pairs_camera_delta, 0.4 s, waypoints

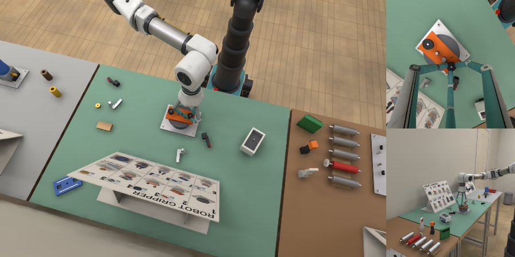R -11 -47 889, -2 39 92, 100 -1 3, 17, tips 0 -15 199, 16 10 198, -9 5 199. Base. Camera 875, 2 -39 -92

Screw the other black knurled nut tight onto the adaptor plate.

position x=+2 y=-3 z=-1 rotation rx=+0.1 ry=+0.1 rz=+0.1 grip=-3 thumb thumb_x=+0 thumb_y=+0 thumb_z=+0 index index_x=+1 index_y=+0 index_z=+0 middle middle_x=-1 middle_y=+0 middle_z=+1
